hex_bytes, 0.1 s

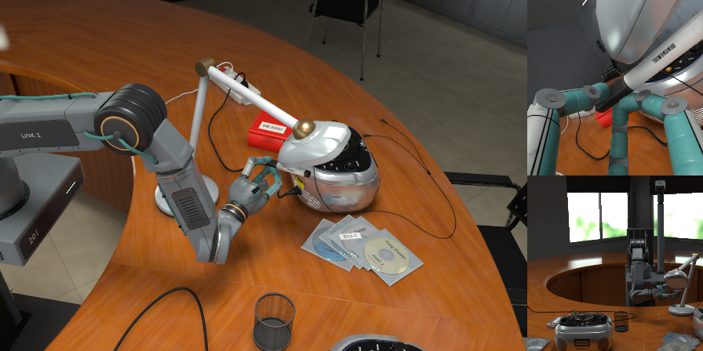R 53 680 876, 48 -19 86, 46 88 -6, 11, tips 0 -15 144, 2 13 140, -7 11 142. Camera 1663, 4 63 78, 100 -6 0

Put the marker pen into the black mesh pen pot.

7DF7AE74F7CA8568D7DD0800800800800800800800800800
